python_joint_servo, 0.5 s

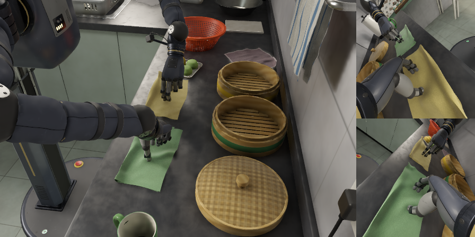R joints 89 61 -122 111 111 -31 -55, 413 -199 21, 0 0 -100, 12 99 0, 49, tips 15 15 124, 24 79 125, 6 78 125, -10 40 66, -22 39 59. L joints 86 44 -118 107 108 -32 -50, 420 100 20, 0 0 -100, 7 100 0, 49, tips 15 -15 124, 24 -78 125, 6 -79 125, -10 -40 66, -21 -39 59. Torso joints 692. Base. Camera 562 -817 648, -9 77 -63, 99 12 0
right.servo_j([1.545, 1.071, -2.127, 1.938, 1.932, -0.542, -0.957])
right.gripper.move(0.049)
right.move_thumb(0.015, 0.015, 0.124)
right.move_index(0.024, 0.079, 0.125)
right.move_middle(0.006, 0.078, 0.125)
right.move_ring(-0.010, 0.040, 0.066)
right.move_little(-0.022, 0.039, 0.059)
left.servo_j([1.505, 0.775, -2.064, 1.872, 1.893, -0.553, -0.872])
left.gripper.move(0.049)
left.move_thumb(0.015, -0.015, 0.124)
left.move_index(0.024, -0.078, 0.125)
left.move_middle(0.006, -0.079, 0.125)
left.move_ring(-0.010, -0.040, 0.066)
left.move_little(-0.021, -0.039, 0.059)
torso.move(0.692)
base.move(0.000, 0.000, 0.000)

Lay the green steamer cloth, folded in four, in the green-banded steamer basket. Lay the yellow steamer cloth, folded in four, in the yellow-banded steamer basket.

right.servo_j([1.521, 1.064, -2.121, 1.921, 1.941, -0.535, -0.974])
right.move_index(0.024, 0.078, 0.125)
right.move_middle(0.006, 0.079, 0.125)
right.move_ring(-0.010, 0.041, 0.066)
right.move_little(-0.021, 0.039, 0.059)
left.servo_j([1.489, 0.770, -2.062, 1.859, 1.890, -0.547, -0.881])
left.move_thumb(0.015, -0.014, 0.124)
left.move_index(0.023, -0.078, 0.125)
